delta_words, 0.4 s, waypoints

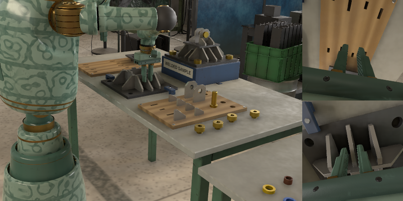R -6 499 1608, 1 100 0, -84 1 -54, 20. L -237 395 1955, 0 100 0, -54 0 84, 20. Base. Camera 1376, 1 35 94, 100 -2 0

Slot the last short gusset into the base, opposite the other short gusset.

R right 10 up 36 near 29 ccw 5 L right 0 tipaway 0 B500500500
